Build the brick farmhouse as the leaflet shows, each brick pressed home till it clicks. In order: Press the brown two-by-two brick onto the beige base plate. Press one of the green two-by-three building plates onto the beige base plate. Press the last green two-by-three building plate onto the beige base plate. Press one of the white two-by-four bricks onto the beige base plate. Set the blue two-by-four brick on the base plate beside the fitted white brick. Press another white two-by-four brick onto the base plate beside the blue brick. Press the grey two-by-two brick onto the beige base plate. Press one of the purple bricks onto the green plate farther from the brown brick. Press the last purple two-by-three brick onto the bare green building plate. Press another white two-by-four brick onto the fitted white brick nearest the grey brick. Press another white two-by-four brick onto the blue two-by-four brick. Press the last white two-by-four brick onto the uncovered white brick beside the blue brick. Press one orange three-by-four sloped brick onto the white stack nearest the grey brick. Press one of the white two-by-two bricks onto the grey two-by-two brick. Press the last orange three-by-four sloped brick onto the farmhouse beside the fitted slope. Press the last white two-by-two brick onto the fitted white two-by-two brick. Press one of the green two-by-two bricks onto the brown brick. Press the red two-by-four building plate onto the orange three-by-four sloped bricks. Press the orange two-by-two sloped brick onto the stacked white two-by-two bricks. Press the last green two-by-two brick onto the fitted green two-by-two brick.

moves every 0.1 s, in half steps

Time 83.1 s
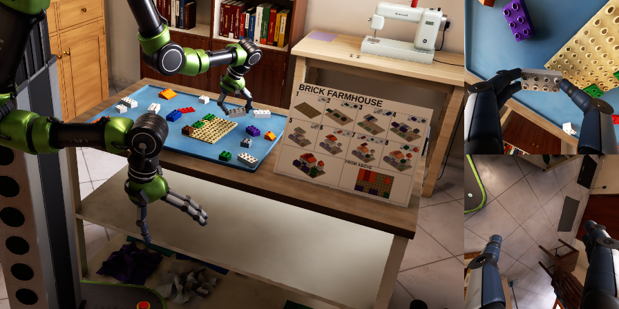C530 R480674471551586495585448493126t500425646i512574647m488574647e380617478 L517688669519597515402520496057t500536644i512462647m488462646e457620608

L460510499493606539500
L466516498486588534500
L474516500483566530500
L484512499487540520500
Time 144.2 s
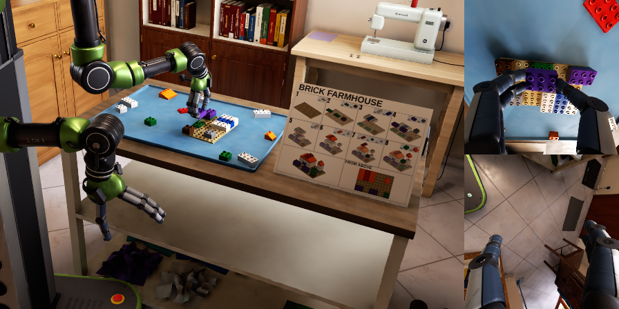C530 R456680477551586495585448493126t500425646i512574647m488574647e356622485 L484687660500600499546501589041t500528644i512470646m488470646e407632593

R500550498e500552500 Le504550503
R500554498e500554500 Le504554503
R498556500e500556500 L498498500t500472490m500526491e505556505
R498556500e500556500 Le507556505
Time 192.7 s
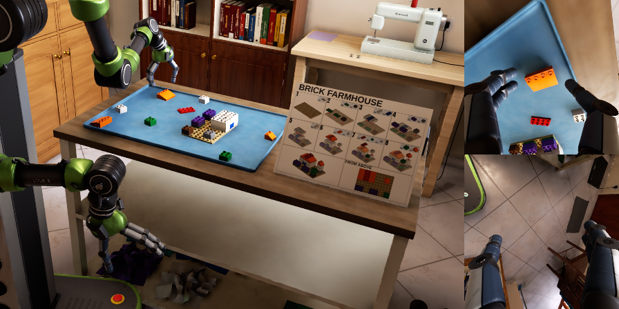C530 R456705477551586495585448493126t500425646i512574647m488574647e356647486 L443687728499600500579501562076t500547645i512454647m488454647e413647634

L523510471502416498500
L515510480502446498500
hold
hold
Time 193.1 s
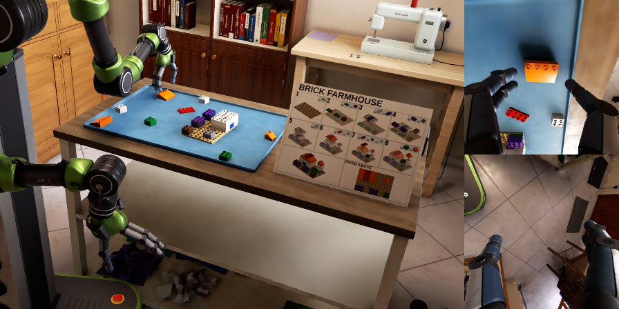C530 R456705477551586495585448493126t500425646i512574647m488574647e356647485 L446689724500600501551499586076t500547645i512454647m488454647e414650627

hold
L498498498
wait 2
L501522496498498500500
L501544494
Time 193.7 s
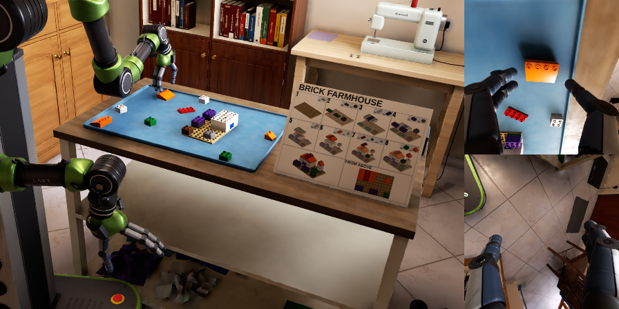C530 R456705477551586495585448493126t500425646i512574647m488574647e356647485 L446689724500600501550499587076t500547645i512454647m488454647e415650627

L501558494
L501552496
L500534498
L500518498
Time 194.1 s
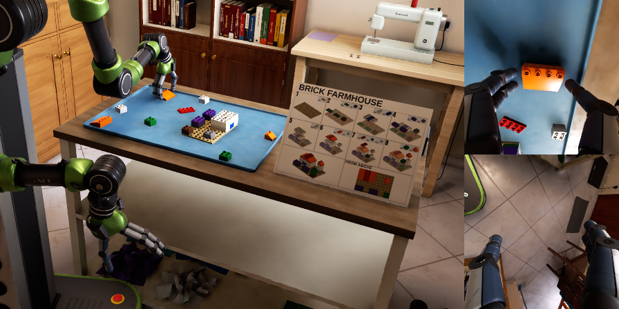C530 R456704477551586495585448493126t500425646i512574647m488574647e356647485 L446697724500600500549500587076t500547645i512454647m488454647e414651626

hold
hold
L498498498
hold
Lt500494500i500505500m500505500
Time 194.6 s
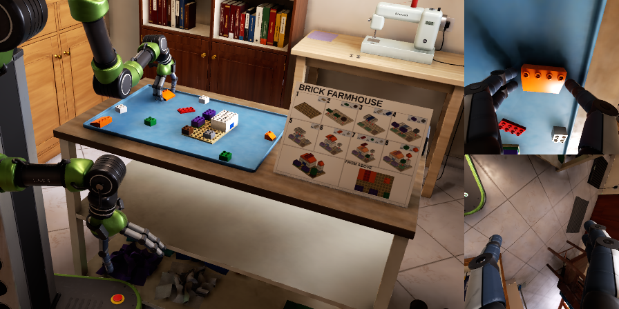C530 R456705477551586495585448493126t500425646i512574647m488574647e356647485 L446699724500600500549500587076t500547645i512454647m488454647e414651625

hold
Li500505500m500505500
Lt500495500i500505500m500505500
Lt500495500i500505500m500505500
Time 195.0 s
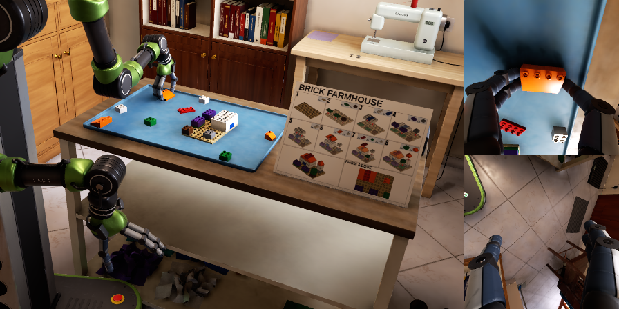C530 R456704477551586495585448493126t500425646i512574647m488574647e356647485 L446699724500600500549500587063t500540645i512460647m488460647e414651625

Lt500495500i500505500m500505500
Lt500500501i500501500m500501500
Lt500488499i500509499m500509499
Lt500476495i500518497m500518497
Lt500467489i500525494m500525494
L503486494500502502500i500525494m500525494
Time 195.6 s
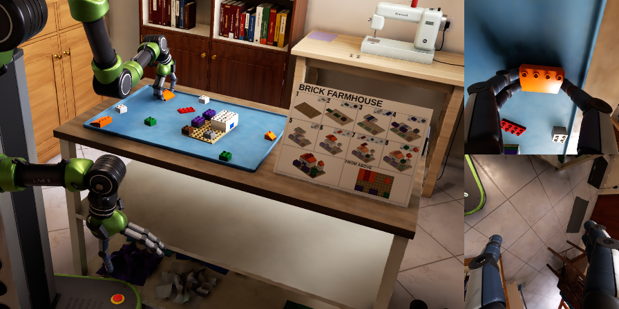C530 R456705477551586495585448493126t500425646i512574647m488574647e356647485 L446699724500600500549500587057t500536645i512462647m488461647e414651625

L511464486500508502500t500469490i500528494m500528494
L530444466500520500500i500528493
L553436438500536500500
L575440415500552500500
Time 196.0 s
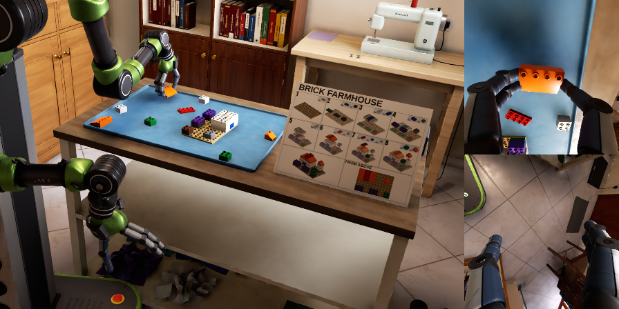C530 R456704478551586495585448493126t500425646i512574647m488574647e356647486 L450693720500600500556500583057t500536645i512462647m488461647e415652624

L588448399500562500500
L595456392500568500500
L596464388500570500500
L598468387498574500500
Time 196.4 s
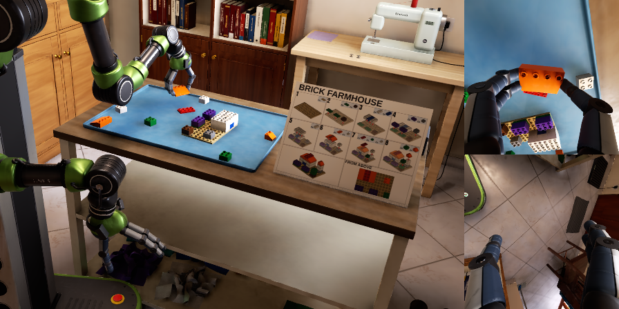C530 R456705477551586495585448493126t500425646i512574647m488574647e356647485 L464685704499600501581500558057t500536645i512462647m488461647e416653617

L598472387498574500500
L600476387498576500500
L600480387498576500500
L600484387498578502500
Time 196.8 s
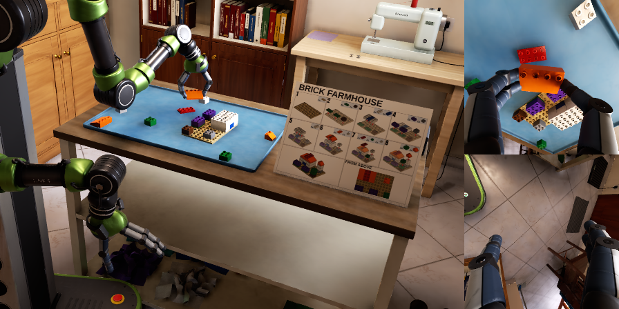C530 R456705477551586495585448493126t500425646i512574647m488574647e356647485 L477682688499600501596501526057t500536645i512462647m488461647e419654613

L598488387498578502500
L600492387498578500500
L598500387498578500500
L588510399498568500500
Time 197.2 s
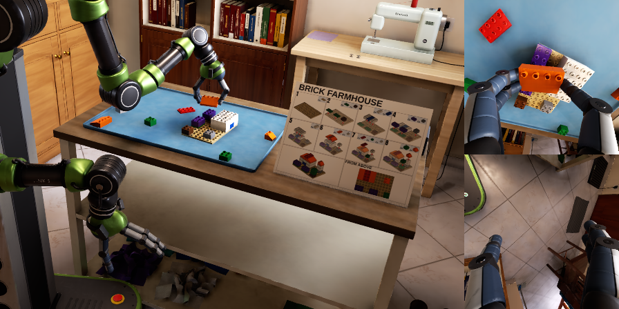C530 R456705477551586495585448493126t500425646i512574647m488574647e356647485 L495680668498600501598502479057t500536645i512462647m488461647e424654612

L568520420498554500500
L545522447498536500500
L526518468498522500500
L511510484
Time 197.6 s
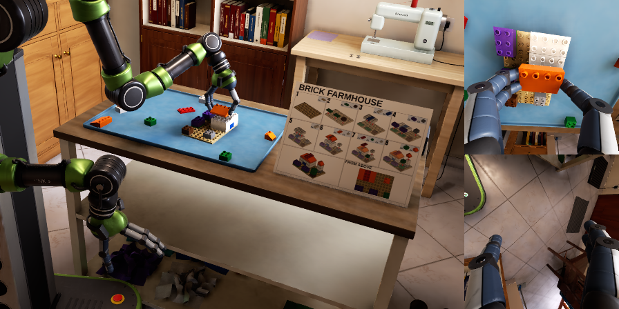C530 R456705477551586495585448493126t500425646i512574647m488574647e356647485 L504683657498600501589502455057t500536645i512462647m488461647e427653611

L503504492
hold
hold
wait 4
L498508498
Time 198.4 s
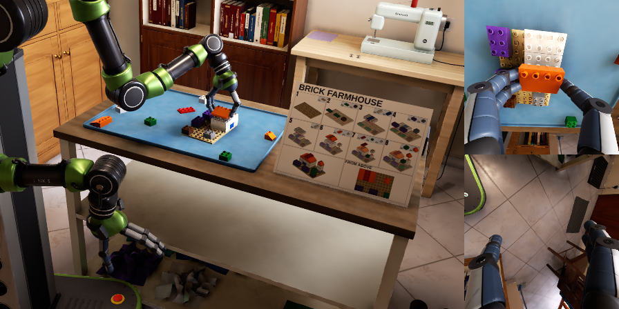C530 R456705477551586495585448493126t500425646i512574647m488574647e356647485 L505684657498600501589502454057t500536645i512462647m488461647e427653611

L498516498
L498520500
L498516502
L499510504
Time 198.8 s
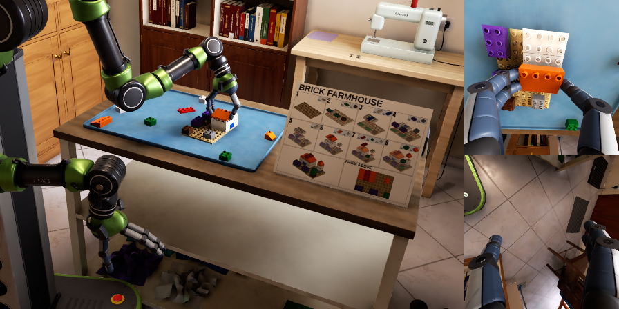C530 R456705477551586495585448493126t500425646i512574647m488574647e356647485 L505687657498600501589502454057t500536645i512462647m488461647e427653611

L502504502
L504504499
L505504495
L499504492
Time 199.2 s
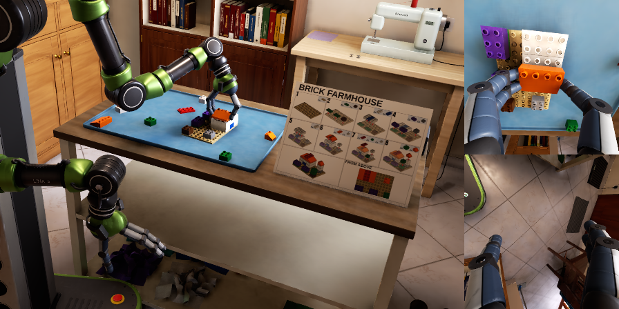C530 R456705477552586495585448493126t500425646i512574647m488574647e356647485 L505687657498600501589502454057t500535645i512462647m488461647e427653611

L493504491
L491504494
L490502498
L496502501
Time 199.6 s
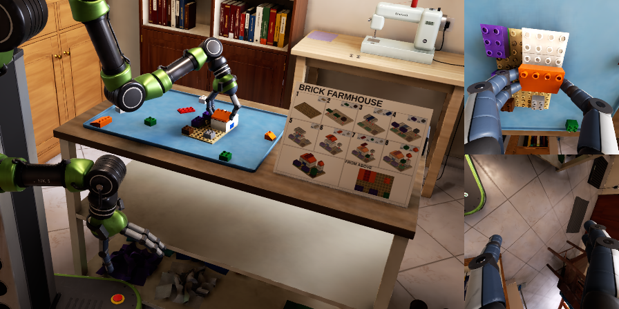C530 R456705477551586495585448493126t500425646i512574647m488574647e356647485 L505687656498600501589502454057t500536645i512462647m488462647e427653610

L502502502
hold
L500504500
L498512500
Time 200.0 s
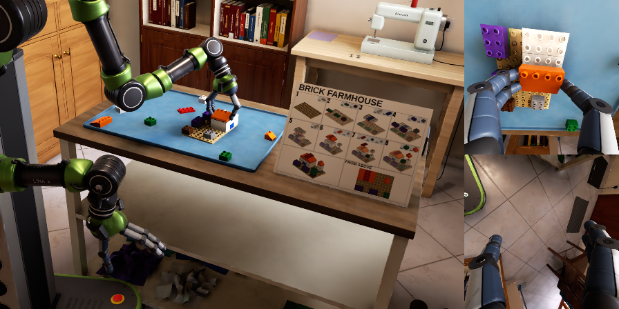C530 R456705477552586495585448493126t500425646i512574647m488574647e356647485 L505687656498600501589502454057t500536645i512462646m488462647e427653611

L498522500
L498530500500500502500
L498536500501500504500
L498536500t500469490i500527494m500527494
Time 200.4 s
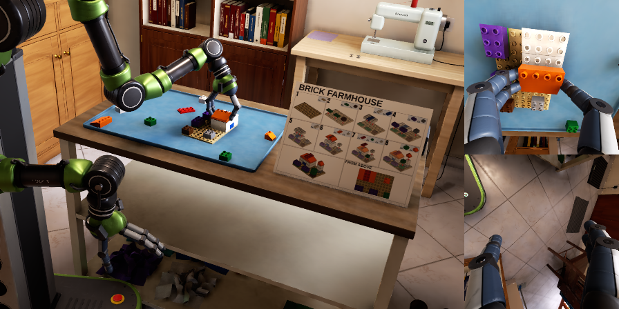C530 R455705477552586496585448492126t500425646i512574647m488574647e356647485 L505688656498600501589502454057t500535644i512462646m488461647e427653611

hold
hold
L498526500
L498516500498500500500
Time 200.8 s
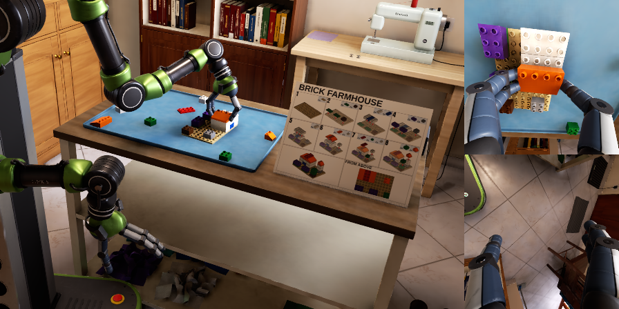C530 R455705477552586496585448492126t500425646i512574647m488574647e356647485 L505689656497600502589503454057t500535643i512461646m488461646e427653610

L498506502496500499500
L496504501
hold
L498504500
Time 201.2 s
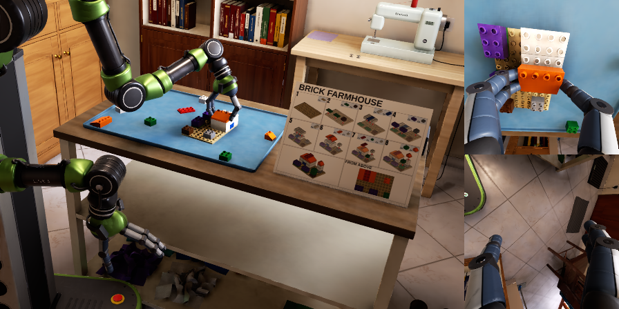C530 R456705477551586495585448493126t500425646i512574647m488574647e356647485 L505688656498600501589502454057t500535644i512461646m488461646e427653611

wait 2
L498502500t500477495i500521497m500521497
L498498500t500492499i500507500m500507500
L498496500t500501500i500499500m500499500
L498492500t500502500i500498500m500498500
L498484500t500503500i500497500m500497500
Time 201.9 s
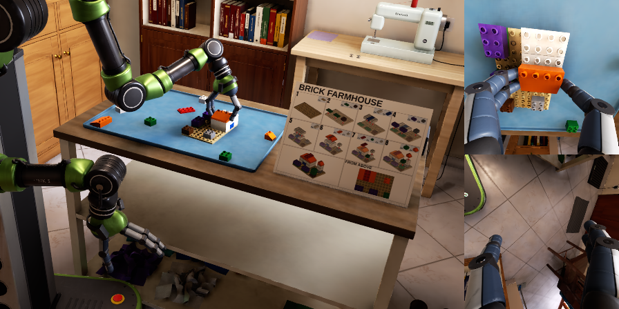C530 R456705477551586495585448493126t500425646i512574647m488574647e356647485 L505688656497600500589502454062t500538644i512459646m488459647e427653611

L498474500502500498500t500503500i500496500m500496500
L498466498507500497500i500497500m500497500
L496464497511500494500t500504500i500499500m500499500
L497474495511500496500t500504501i500501500m500501500
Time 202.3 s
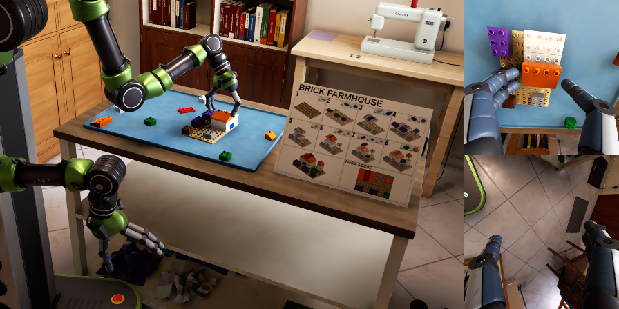C530 R456704477551586495585448493126t500425646i512574647m488574647e356647485 L505684656499600503589502454067t500540644i512456647m488456647e427653610

hold
hold
L498498500
hold
hold
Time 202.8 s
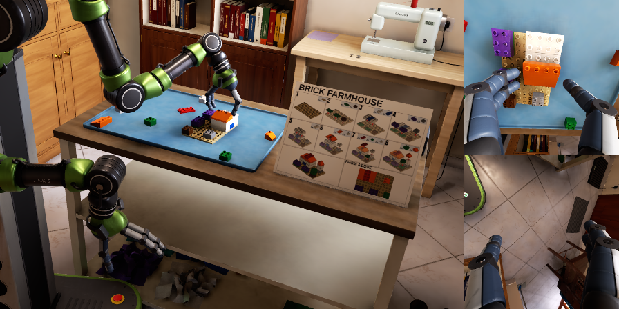C530 R456705477551586495585448493126t500425646i512574647m488574647e356647485 L505682656500600506589503454070t500544645i512457647m488457647e426654609

L496496497509500495500t500491501i500508500m500508500
L495496495516500490500t500487501i500512500m500512500
L493494493522500488500t500488500i500512500m500512500
L493494493524500488500t500488500i500512500m500512500
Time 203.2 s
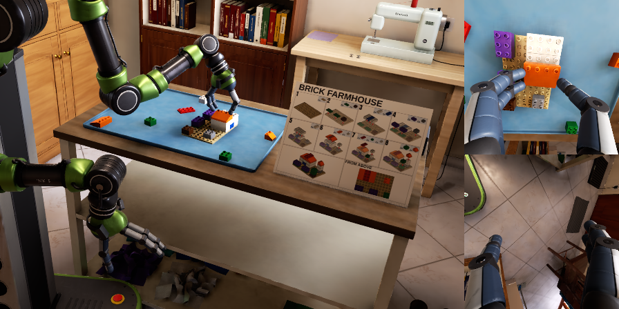C530 R456705477551586495585448493126t500425646i512574647m488574647e356647485 L505682656504599514589502454047t500532646i512468647m488468647e423655607

L493494491526500488500t500489500i500512500m500512500
L493496493526500488500t500496499i500503499m500503499
L493498493526500488500t500486495i500510497m500511497
L493502493522500489500t500499500i500501500m500501500
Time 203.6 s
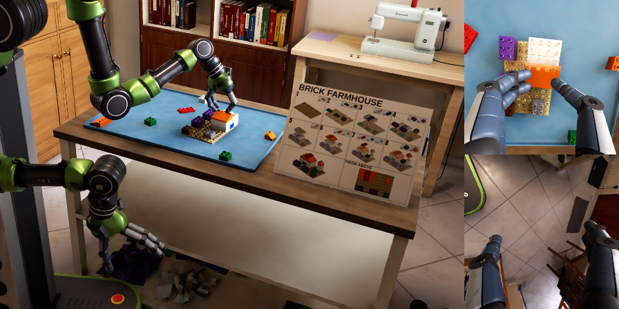C530 R456705477551586495585448493126t500425646i512574647m488574647e356647485 L504681655511596528589503455025t500520643i512477645m488478645e417656601

L493504493520500491500t500489497i500509498m500509498
L495506495515500492500t500503502i500500501m500500501
L497510495511500496500t500497500i500503500m500503500
L498512498t500505502i500498501m500498501
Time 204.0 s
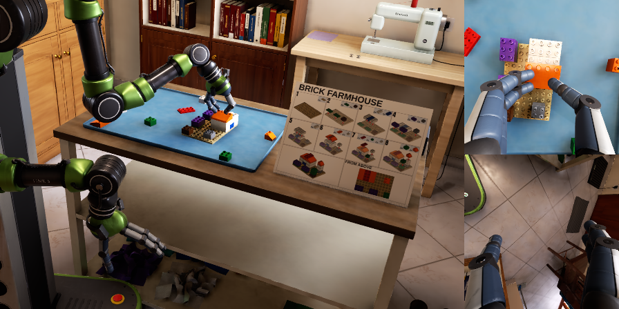C530 R456705477551586495585448493126t500425646i512574647m488574647e356647485 L504682655514593535589504455021t500518644i512480646m488480646e413657597

L498514500i500499501m500499501
L498514500
L498514500
L498516500
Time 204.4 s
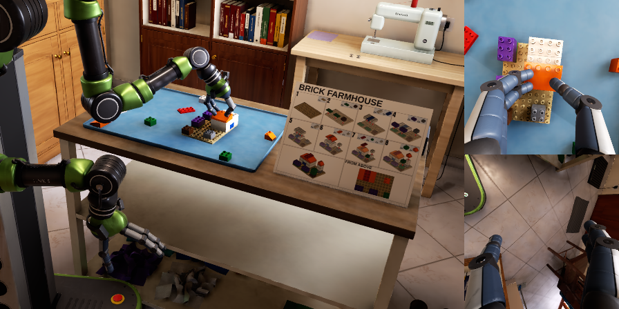C530 R456705477551586495585448493126t500425646i512574647m488574647e356647485 L504684655514592536589504455025t500521645i512479646m488479647e412657597

L498522500
L498530500
L496538499t500502501
L496544501t500503502
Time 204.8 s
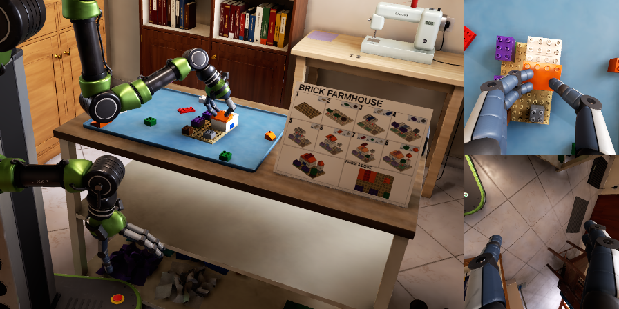C530 R455705477552586496585448492126t500425646i512574647m488574647e356647485 L504685654516592536589502455023t500519644i512479646m488479646e411657596

L496546501t500504502
L497544504m500499501
Lt500500501i500503500m500501501
L497540506t500497500i500505499m500503500
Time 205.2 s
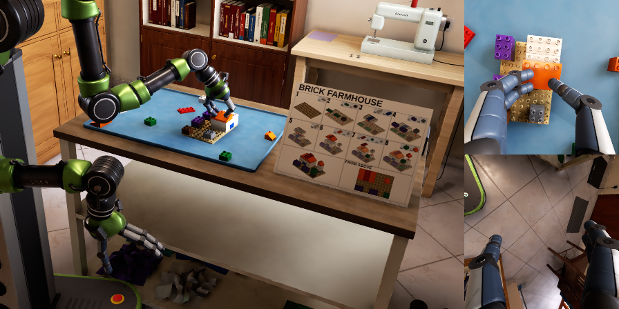C530 R455705477552585496585448492126t500425646i512574647m488574647e356647485 L504685654517592537589502455022t500519643i512479646m488480645e411657596

L497524506t500496500i500506499m500504500
L497508506
L499504508m500503500
L499502508t500499501i500501500
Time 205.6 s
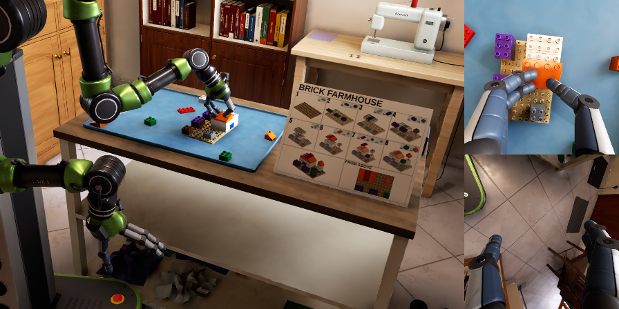C530 R455705477552586495585448493126t500425646i512574647m488574647e356647485 L504685654515592535589503455014t500515643i512485645m488483645e411657596

Lt500502502i500498501m500500501
Lt500504502i500497501m500499501
Lt500505502i500497501m500498501
Li500497501m500498501
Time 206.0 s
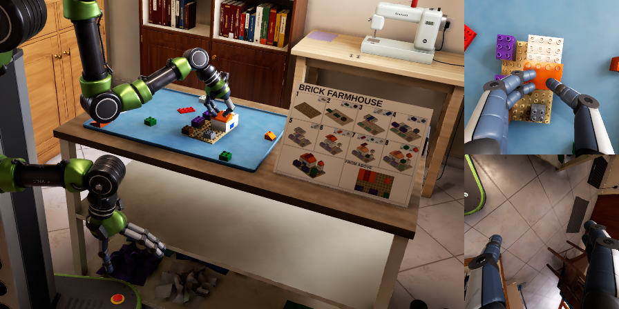C530 R456704477552586495585448493126t500425646i512574647m488574647e356647485 L503685654515592535589503455015t500515643i512483646m488483645e411657596

L500504502t500507502i500496501m500495501
L500500500500500500500t500516503i500486501m500486502
L500498498t500527503i500476501m500476502
L500496498t500529502i500475500m500475501
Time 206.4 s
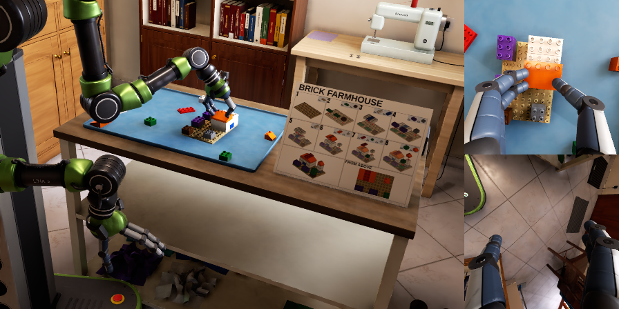C530 R456704477552586495585448493126t500425646i512574647m488574647e356647485 L503684654515592535589503455046t500531646i512467647m488467648e411657596

L488498500504508503500t500526500m500483499
L469498501513524508500t500513499m500491499
L443498503524544514500t500503499
L418500505535564520500
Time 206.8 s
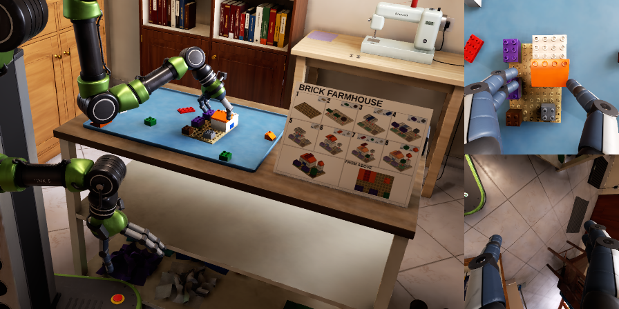C530 R456705477551586495585448493126t500425646i512574647m488574647e356647485 L500685655515591539584509446077t500549645i512455647m488455647e409657595

L404500506541578523500t500498500
L395504507542588525500
L395506507542594525500
L396508505541596523500
